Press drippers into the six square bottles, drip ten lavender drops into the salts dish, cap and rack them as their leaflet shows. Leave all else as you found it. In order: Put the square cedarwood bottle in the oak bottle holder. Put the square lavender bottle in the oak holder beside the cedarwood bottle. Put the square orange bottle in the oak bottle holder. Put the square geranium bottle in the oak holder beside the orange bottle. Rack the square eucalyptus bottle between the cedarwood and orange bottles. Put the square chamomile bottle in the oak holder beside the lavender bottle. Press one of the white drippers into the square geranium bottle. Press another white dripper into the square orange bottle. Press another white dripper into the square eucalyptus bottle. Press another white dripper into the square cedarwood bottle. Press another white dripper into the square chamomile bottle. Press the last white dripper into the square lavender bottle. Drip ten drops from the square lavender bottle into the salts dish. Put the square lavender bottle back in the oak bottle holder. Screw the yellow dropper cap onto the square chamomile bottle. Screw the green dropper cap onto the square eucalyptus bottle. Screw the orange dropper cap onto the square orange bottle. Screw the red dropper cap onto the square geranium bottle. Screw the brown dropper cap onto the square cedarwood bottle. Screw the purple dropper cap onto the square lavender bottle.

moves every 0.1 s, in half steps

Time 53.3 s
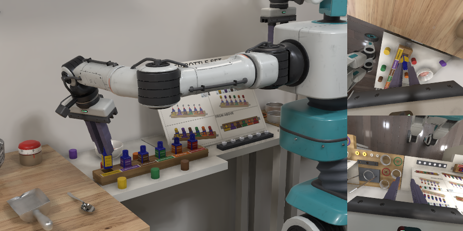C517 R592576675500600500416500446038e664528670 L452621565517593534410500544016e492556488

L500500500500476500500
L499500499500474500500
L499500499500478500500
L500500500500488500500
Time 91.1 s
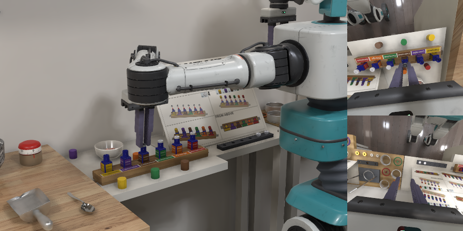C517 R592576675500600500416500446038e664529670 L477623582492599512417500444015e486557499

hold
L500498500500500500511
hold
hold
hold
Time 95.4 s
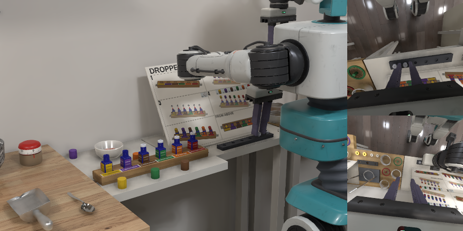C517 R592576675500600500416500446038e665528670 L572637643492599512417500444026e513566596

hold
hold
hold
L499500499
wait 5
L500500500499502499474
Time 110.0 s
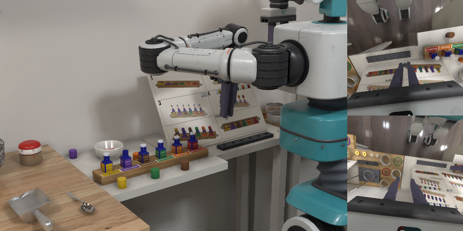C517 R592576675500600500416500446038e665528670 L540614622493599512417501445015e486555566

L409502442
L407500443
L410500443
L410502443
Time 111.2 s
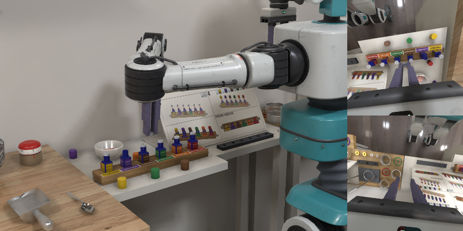C517 R592576675500600500416500446038e665528670 L479615584493599512417501445015e485556501

L414506444
L433512457
L454516472
L477512486
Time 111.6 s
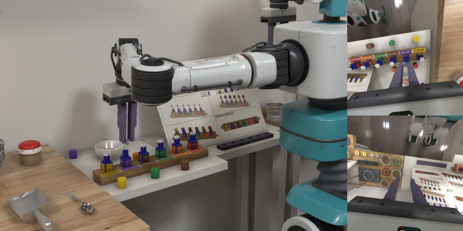C517 R592576675500600500416500446038e665528670 L464617574493599512417501445015e489555494

hold
L500500500
hold
hold
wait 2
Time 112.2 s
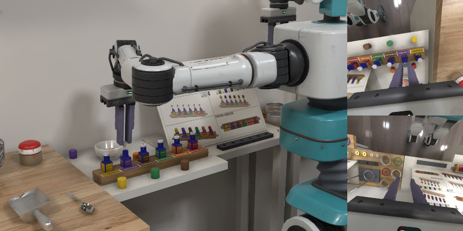C517 R592576675500600500416500446038e665528670 L464618573492599512417500444015e489555493

L501512501
L503524500
L503526500
L500520500
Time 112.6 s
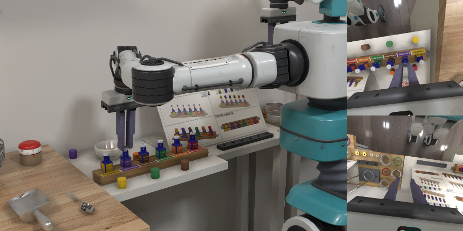C517 R592576675500600500416500446038e665528670 L464621574493599511417500445015e489556493

L500512500
hold
hold
L500510500
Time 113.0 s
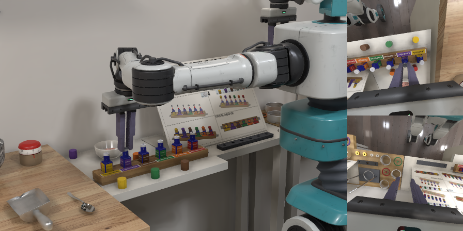C517 R592576675500600500416500446038e665528670 L464623574492599512417500445015e489556493

L500516500
L500522500
L500526500
hold
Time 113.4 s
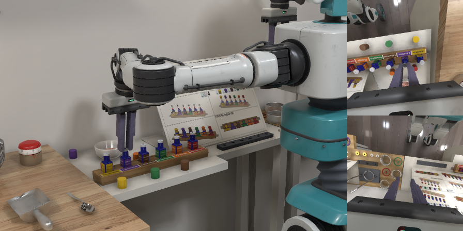C517 R593576675500600500416500446038e665528670 L464623574491599512417500444015e489555493

L501522499500500497500
L501512499
L501500499
L500498500499500499500
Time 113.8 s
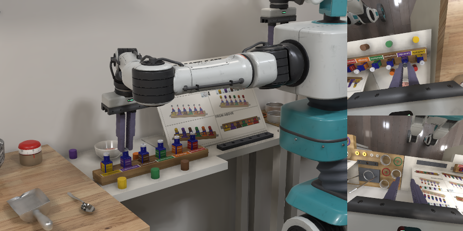C517 R592577675500600500416500446038e665528670 L464623574492599512417501444015e489556493

hold
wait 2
L500500500500500500521
hold
hold
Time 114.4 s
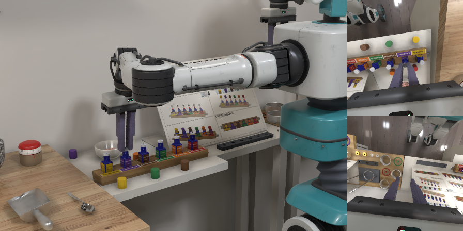C517 R592576675500600500416500446038e665528670 L464623574492599512417500444015e489556493

hold
hold
hold
L501498499499496499500
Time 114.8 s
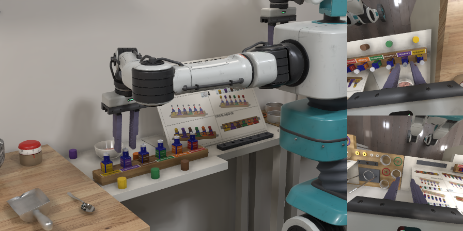C517 R592576675500600500416500446038e665528670 L464623574492599512417500444036e489556493

L503492494487472487500
L504484493476448476500
L507480493470434468500
Re500500500 L511478494473426462500e474500564
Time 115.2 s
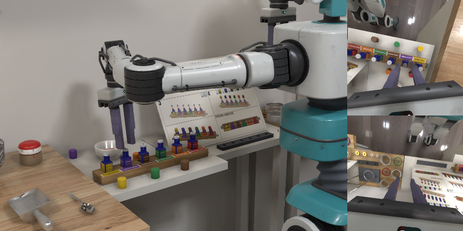C517 R592577675500600500416500446038e665528670 L465619572511599495447502416036e484557503

L513478496478424456500
L511478497484424454500
L510484501490424451500
L504488504498424451500
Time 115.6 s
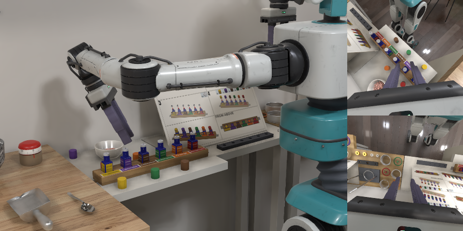C517 R592576675500600500416500446038e665528670 L468615572548588502503501400036e481557511

L499496504506424450500
L493504504514422455500
L492510509519424457500
L492510511524430462500
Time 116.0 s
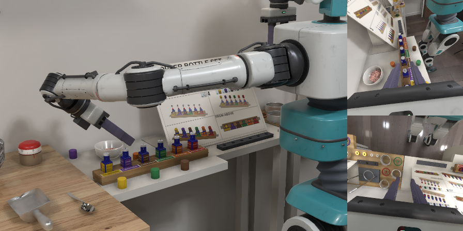C517 R592576675500600500416500446038e665528670 L466616573562564544558500419036e484559503

L490506510521446473500
L493504507515464484500
L499504504510482493500
hold
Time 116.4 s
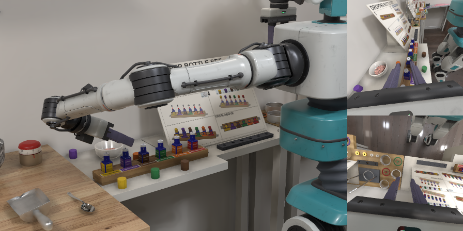C517 R592576675500600500416500446038e665528670 L465617575556552564575500434036e488558494

hold
hold
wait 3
L500518500
L500536500497500500500
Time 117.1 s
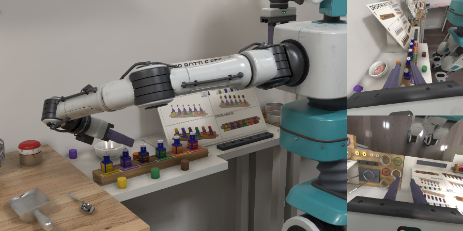C517 R592576675500600500416500446038e665528670 L465617575556552564575501434036e488558495

L500542500
L500534500500500500500
L500520500
hold
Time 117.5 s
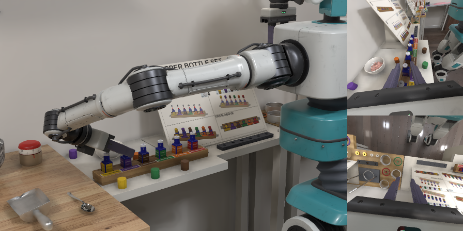C517 R592576675500600500416500446038e665528670 L465625575556553564575500434036e487560497

hold
hold
L500500500500500500464
hold
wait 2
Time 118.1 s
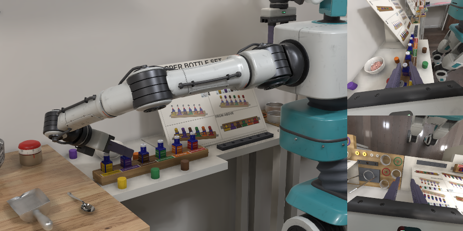C517 R592576675500600500416500446038e665528670 L465625575556553564575500434018e487560497

hold
hold
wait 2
L500476500
L500448500
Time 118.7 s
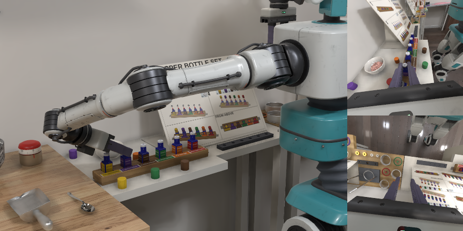C517 R592577675500600500416500446038e665528670 L465624575556553564575500434016e487559496

L500420500500500503500
L500408500497500509500
L500430503488496533500
L500462506484492560500e544474434
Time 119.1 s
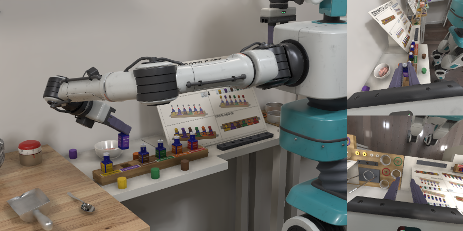C517 R592577675500600500416500446038e664528670 L465607575548562562576506435016e492554489

L502484513494492575500e559482426
L502496521509494576500e566480430
L492504543531494569500e562488440
L477506564546494562500
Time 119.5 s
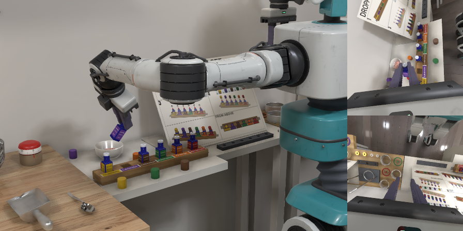C517 R592577675500600500416500446038e665528670 L465605579509576565567544440016e505550474

L457510581547492552500
L444518588539492543500
L444520583529492534500
L449520573522492527500
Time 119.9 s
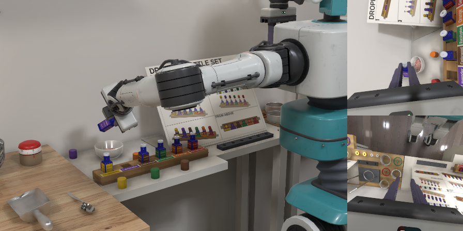C517 R592577675500600500416500446038e665528670 L454608599479547586544583466016e501554477

L457518558516492521500
L468516539510494515500
L476514524507496510500
L485508516503498506500
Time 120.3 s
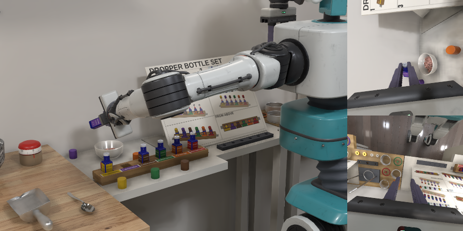C517 R592576675500600500416500446038e665528670 L447610608470535589535591476016e496561484

hold
hold
hold
L497498500489514537500
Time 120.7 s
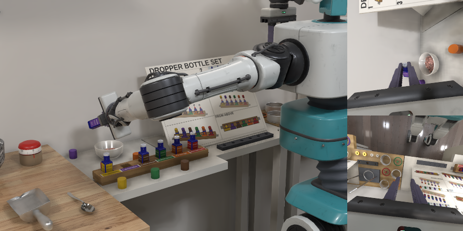C517 R592576675500600500416500446038e665528670 L446611609470535589534591476016e495561485

L496494499477528572500
L497492500471532584500
L500492503470532585500
L503494506470532585500
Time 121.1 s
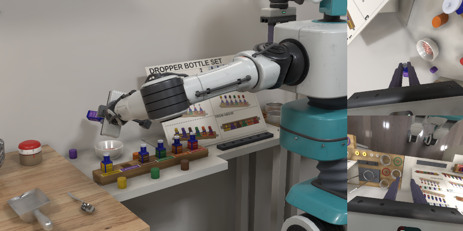C517 R592576675500600500416500446038e665528670 L446609609469534589471585457016e495561485

L503494503471532584500
L504494501471532584500
L504496501474530578500
L503498503484518548500
